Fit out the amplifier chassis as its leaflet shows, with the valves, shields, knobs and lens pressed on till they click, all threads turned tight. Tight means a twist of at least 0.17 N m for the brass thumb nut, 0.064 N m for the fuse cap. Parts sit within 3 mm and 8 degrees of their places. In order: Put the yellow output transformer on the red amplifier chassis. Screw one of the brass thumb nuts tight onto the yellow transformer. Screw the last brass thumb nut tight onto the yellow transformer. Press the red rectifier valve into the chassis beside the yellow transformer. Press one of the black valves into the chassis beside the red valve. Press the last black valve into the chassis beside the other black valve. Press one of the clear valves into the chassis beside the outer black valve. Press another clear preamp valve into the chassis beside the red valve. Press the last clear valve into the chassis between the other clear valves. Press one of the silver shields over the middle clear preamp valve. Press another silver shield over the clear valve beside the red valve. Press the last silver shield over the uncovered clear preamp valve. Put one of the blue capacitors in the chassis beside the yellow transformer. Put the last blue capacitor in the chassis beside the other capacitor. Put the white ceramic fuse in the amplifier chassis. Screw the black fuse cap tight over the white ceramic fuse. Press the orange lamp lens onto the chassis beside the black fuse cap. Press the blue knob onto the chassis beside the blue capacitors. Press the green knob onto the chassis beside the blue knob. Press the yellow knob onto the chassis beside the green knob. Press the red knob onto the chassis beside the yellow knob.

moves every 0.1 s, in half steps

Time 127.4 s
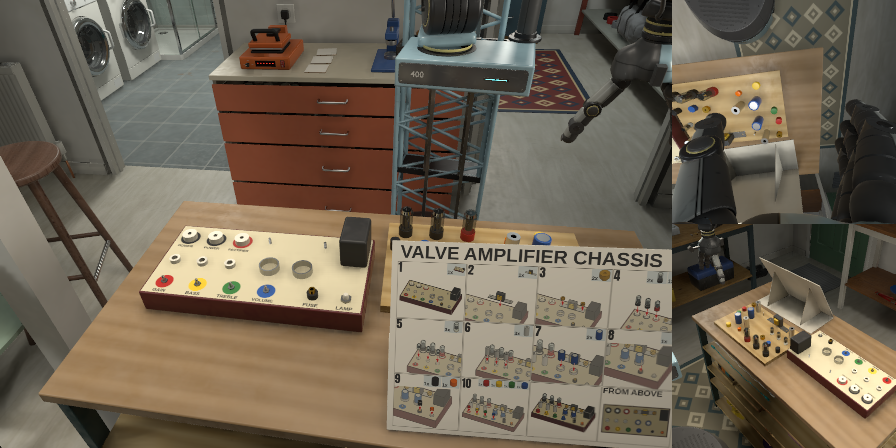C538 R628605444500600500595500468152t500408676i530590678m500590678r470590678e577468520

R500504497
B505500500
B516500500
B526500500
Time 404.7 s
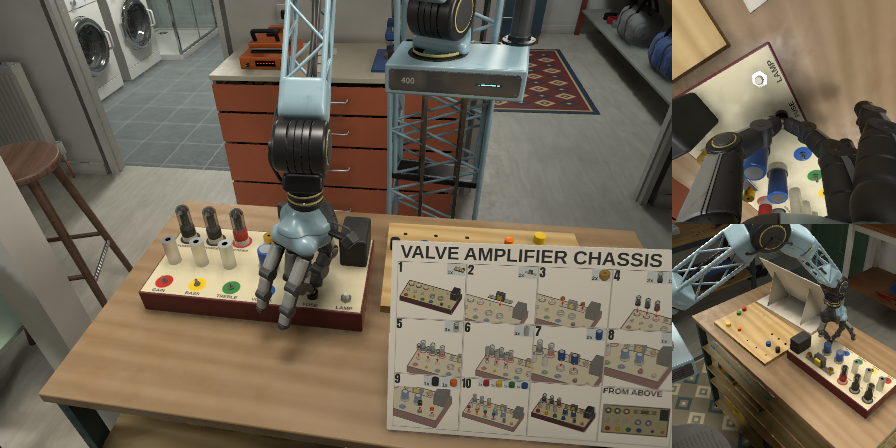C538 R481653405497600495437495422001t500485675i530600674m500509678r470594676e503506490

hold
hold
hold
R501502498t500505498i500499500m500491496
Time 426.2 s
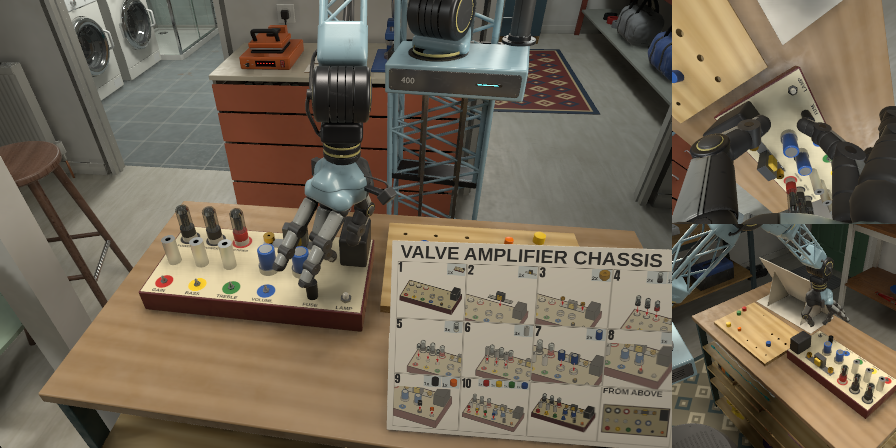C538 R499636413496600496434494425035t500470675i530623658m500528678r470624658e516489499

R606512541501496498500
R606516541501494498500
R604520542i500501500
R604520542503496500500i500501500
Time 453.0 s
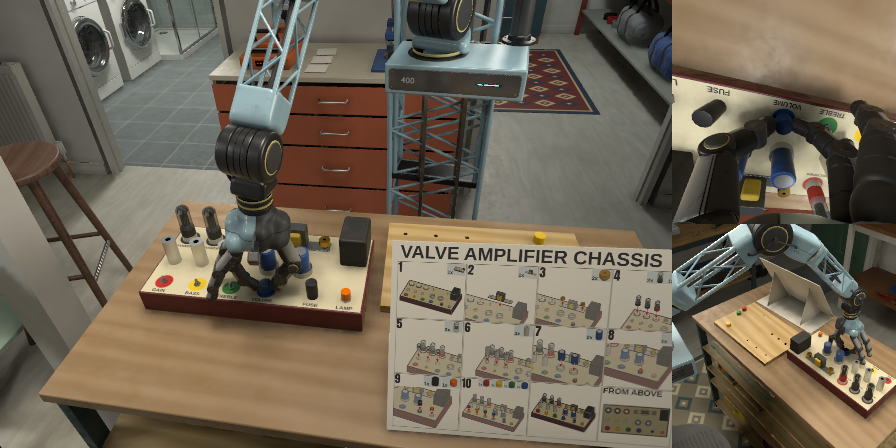C538 R458656410495600499400495498017t500478675i530595676m500519677r470595676e504510487

R503516500
R503520500
R502524501
R503528500
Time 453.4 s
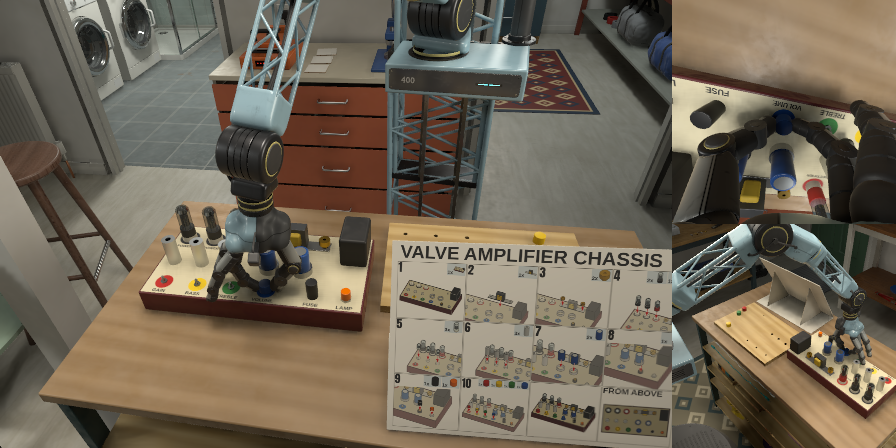C538 R458657410495600499400495498017t500479674i530595676m500519677r470595676e503510486

R503530500
R502534501
R502538501
R500504497500500500500
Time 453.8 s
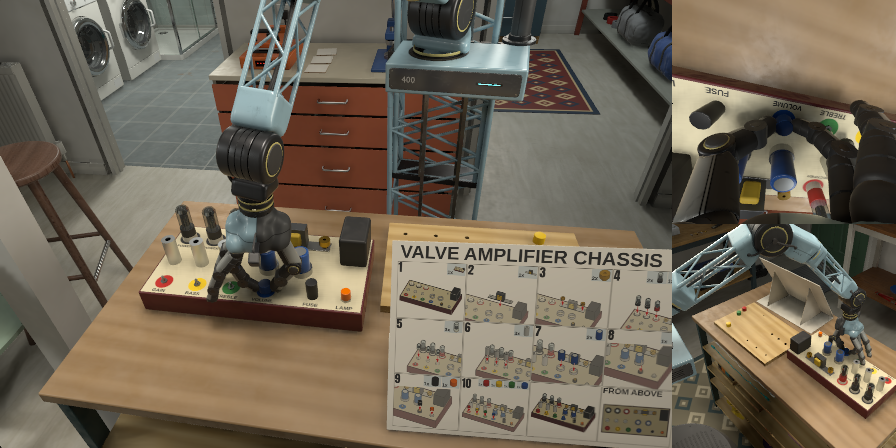C538 R458657410494600498400494498017t500479674i530595676m500519676r470595676e503511486

R501502498
R501504498502500501500
hold
R501506498
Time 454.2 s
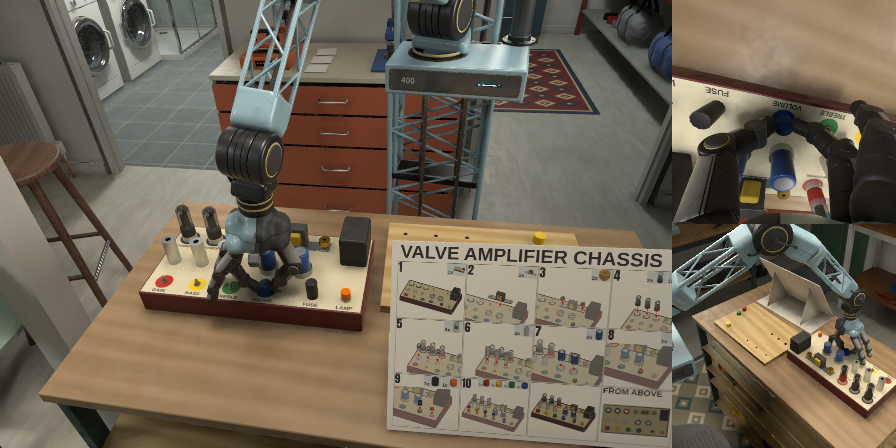C538 R458657410495600499400495498017t500478674i530595676m500519677r470595676e504511486

hold
Rt500524489m500463481
R502504501t500510497m500485495
R502502501t500499500m500499500
Rm500500499
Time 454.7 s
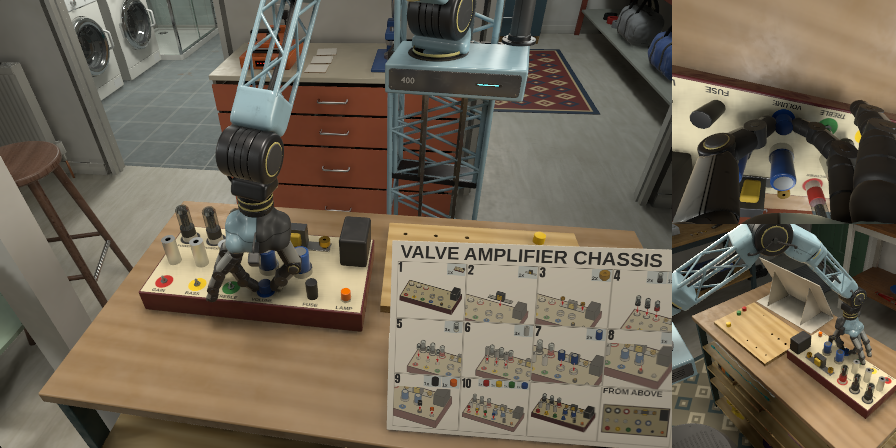C538 R458657410494600499400494498021t500477675i530595676m500520678r470595676e504510486

R503502500m500500499
R503500500t500500499m500500499
R503498500t500498500m500501500
R503486500t500493500i500508496m500507500r500508496
R504468498t500487501i500517491m500513501r500517491
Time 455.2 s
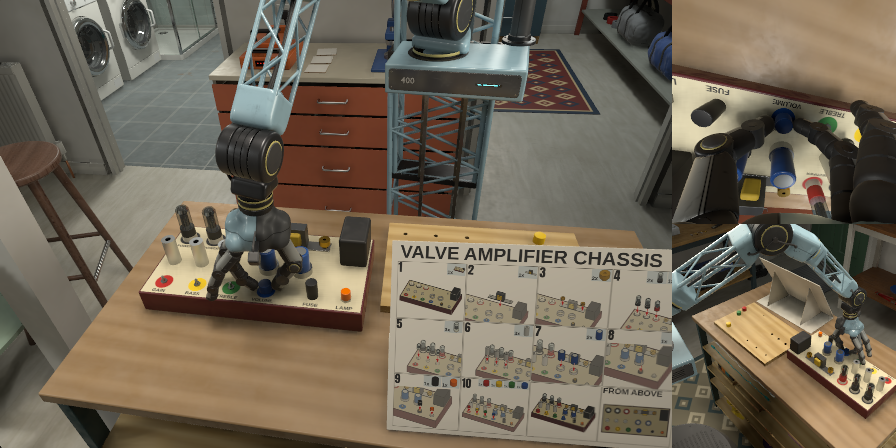C538 R458656410494600499400494498026t500474675i530597675m500523677r470596676e504509486

R516444500t500490501i500517490m500511501r500520488
R534430502i500516489r500519487
R562434506i500514490m500502500
R588452509501498498500i500511492r500508493
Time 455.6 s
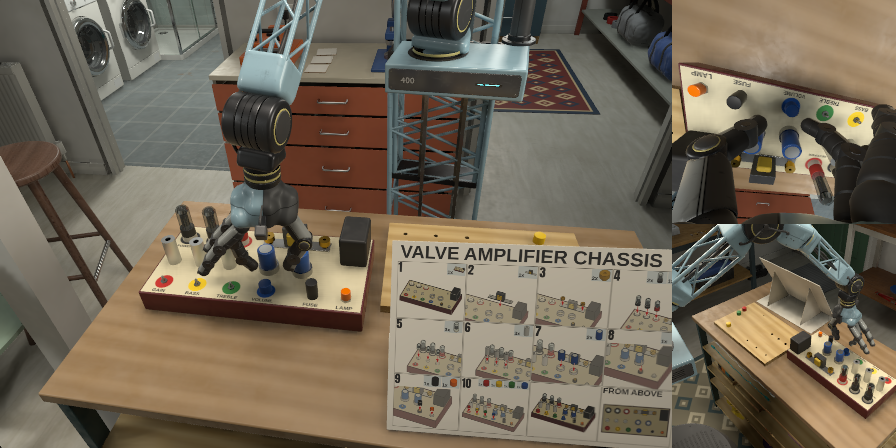C538 R465642411494600499400494498046t500465676i530618662m500534678r470620661e511499491

R604472511r500504496e528460522
R609488510i500502498r500503497e528466517
R611498512503498500500r500503497
R612504510i500502498
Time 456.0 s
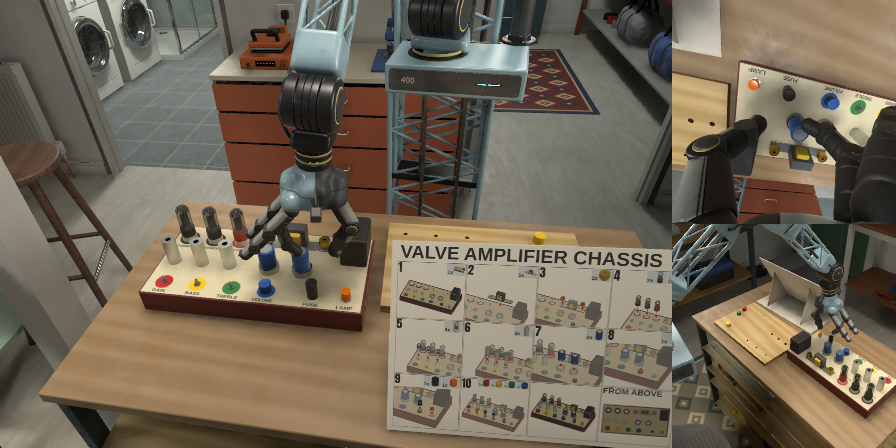C538 R487638413495600499400495497046t500464676i530622659m500534678r470620661e522491493

R612506510501498498500i500504497
R611506512r500503497
R611506512500498500500i500502498
R612506510r500503497e529482508
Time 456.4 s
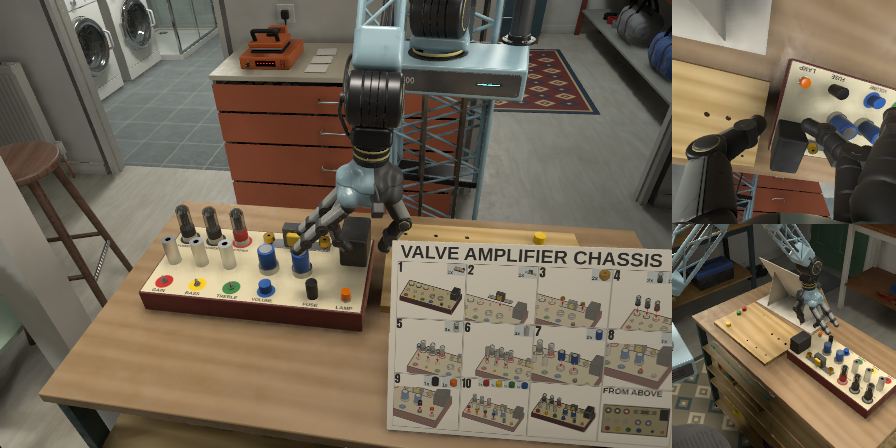C538 R510639416495600499400495495046t500464676i530625657m500534678r470619662e534486492

R612506510501498498500r500506495
R609506510501498498500
R611508512501498498500r500505496
R614508511r500503497
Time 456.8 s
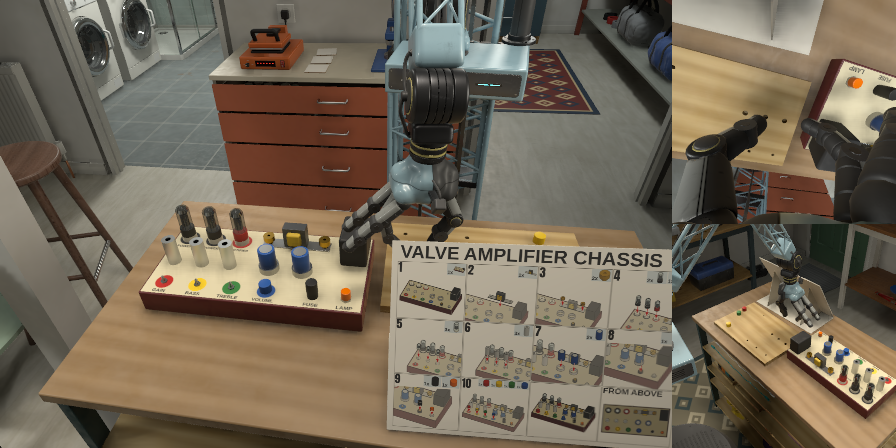C538 R533640418495600500400495494046t500464676i530625657m500534678r470623658e545483491

R612506510500498500500
R611506512
R612506510501498498500e528490507
R612508510501498498500e525492507
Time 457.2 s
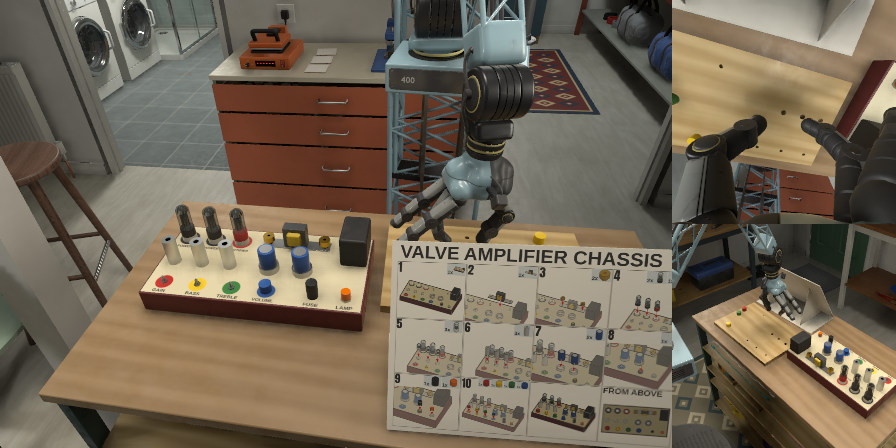C538 R557640421495600500400495493046t500464676i530625657m500534678r470625657e558481491

R609508510
R609508510501498498500
R612506510
R612508510500496500500
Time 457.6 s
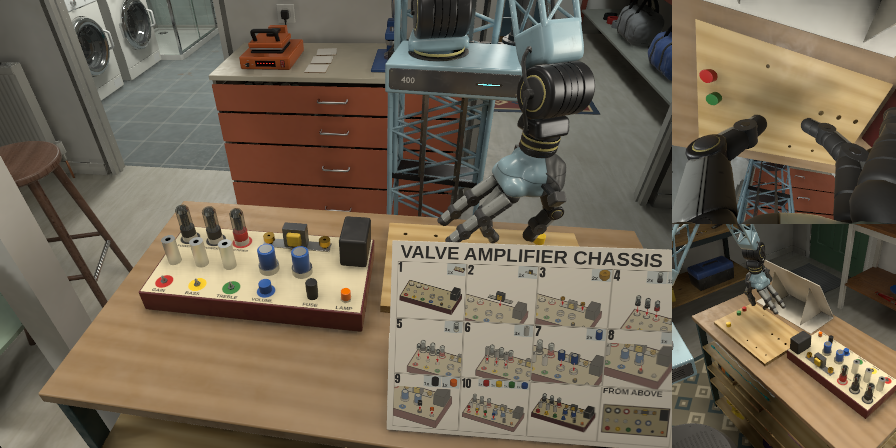C538 R580641423495600500400495492046t500464676i530625657m500534678r470625657e570482490

R612512510
R609520510
R602534507e530512491
R590550506501498498500e529520482
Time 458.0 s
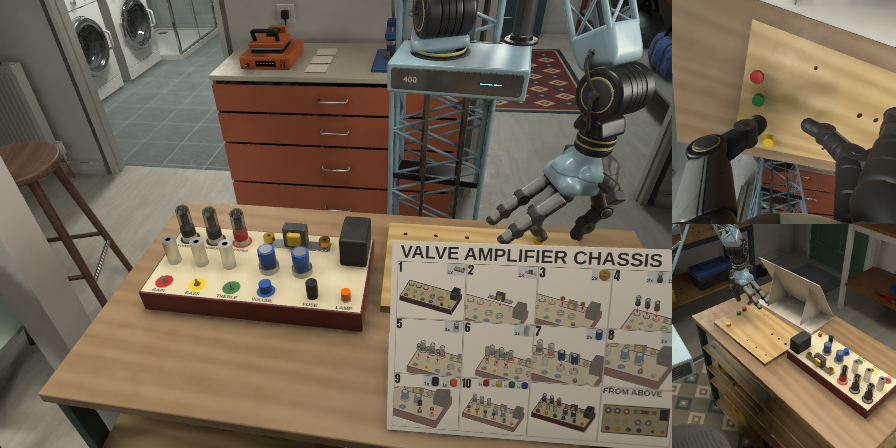C538 R604644426494600500401494491046t500464676i530625657m500534678r470625657e582485488

R562566503
R531572499
R505560497
R498542496
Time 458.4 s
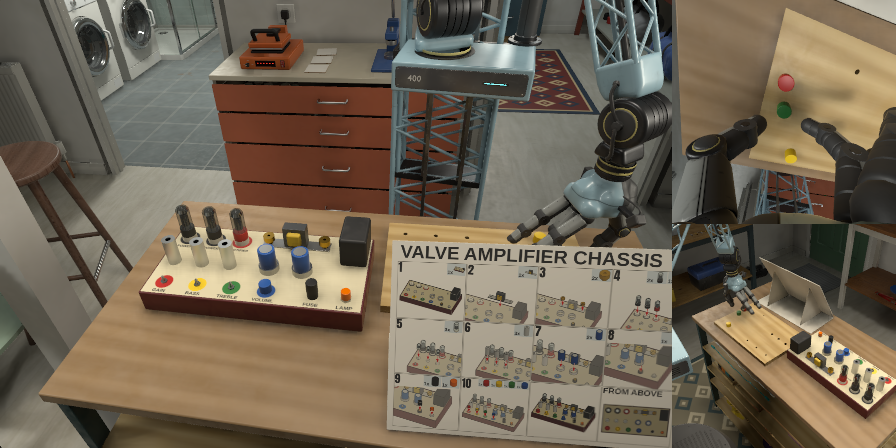C538 R613657427495600500401495490046t500464676i530625657m500534678r470625657e588493481

R504524498
hold
hold
hold
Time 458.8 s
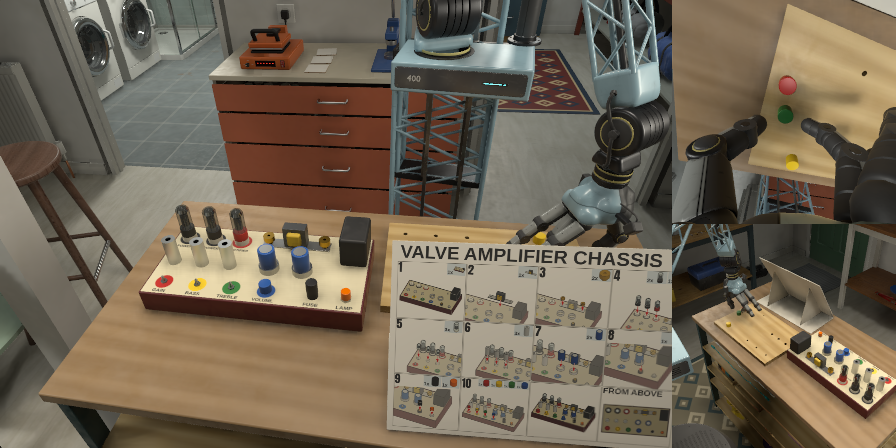C538 R614660427495600500401495490046t500464676i530625657m500534678r470625657e589495479

hold
hold
hold
R501504498
